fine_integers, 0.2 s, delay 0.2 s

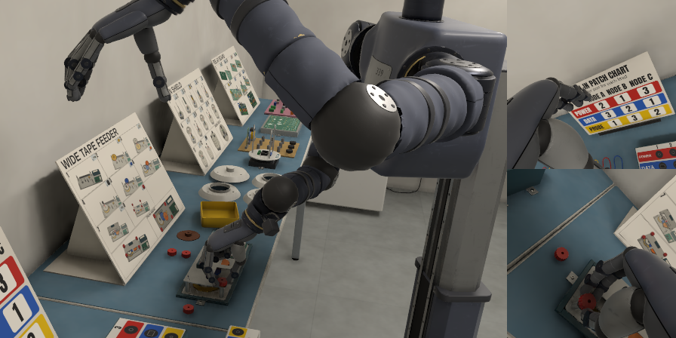R 381 -7 49, 0 0 -100, 99 -11 0, 12, tips 10 33 123, 24 60 125, 6 61 124, -10 43 56, -22 42 51. L 560 255 503, 0 0 -100, -100 0 0, 96, tips 15 12 123, 21 -106 124, 4 -106 125, -13 -107 122, -28 -104 102. Base. Camera 475 1068 699, -12 -93 -35, -99 10 7
38133,-669,4903,-23379,-20937,45,1224,1019,3349,12314,2377,6031,12466,566,6115,12440,-1007,4324,5568,-2205,4184,5069,56034,25479,50259,22210,-22203,0,9600,1509,1201,12308,2106,-10566,12423,400,-10620,12530,-1251,-10691,12154,-2811,-10438,10222,0,0,0

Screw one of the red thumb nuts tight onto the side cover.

38060,-670,4893,-24522,-19603,43,9,2114,5146,11714,2187,5200,12179,542,5303,12100,-1019,4351,5557,-2167,4184,5062,56014,25397,50267,22227,-22220,19,9600,1509,1201,12308,2106,-10566,12423,400,-10620,12530,-1251,-10691,12154,-2811,-10438,10221,-1,-8,0
